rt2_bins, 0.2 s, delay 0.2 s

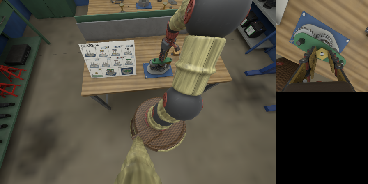R 417 -284 171, 0 0 -100, 18 -98 0, 31. Camera 24 162 841, 32 -17 -93, -47 -88 0

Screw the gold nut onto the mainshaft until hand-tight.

0 128 128 128 128 129 45 254
